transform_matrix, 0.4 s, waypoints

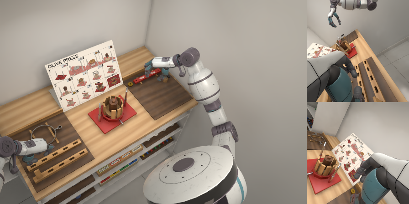R 655 -453 262, 14 10 -98, 80 57 17, 45, tips 22 25 153, 34 90 155, 9 91 154. L 580 250 172, 2 -1 -100, -9 100 -1, 15, tips 24 -34 133, 26 -83 136, 9 -54 93. Base. Camera -51 316 1430, 39 -45 -80, -60 -79 15
right matrix: -0.576 0.805 0.144 0.655 0.818 0.567 0.099 -0.453 -0.002 0.175 -0.985 0.262; gripper: 0.045; thumb: 0.022 0.025 0.153; index: 0.034 0.090 0.155; middle: 0.009 0.091 0.154
left matrix: -0.996 -0.085 0.017 0.580 -0.086 0.996 -0.013 0.250 -0.016 -0.014 -1.000 0.172; gripper: 0.015; thumb: 0.024 -0.034 0.133; index: 0.026 -0.083 0.136; middle: 0.009 -0.054 0.093
base: 0.000 0.000 0.000

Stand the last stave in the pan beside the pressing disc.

right matrix: -0.576 0.805 0.142 0.655 0.817 0.568 0.098 -0.453 -0.002 0.173 -0.985 0.261; thumb: 0.021 0.025 0.153
left matrix: -0.997 -0.078 0.004 0.564 -0.078 0.997 -0.008 0.290 -0.003 -0.008 -1.000 0.126; middle: 0.009 -0.055 0.093
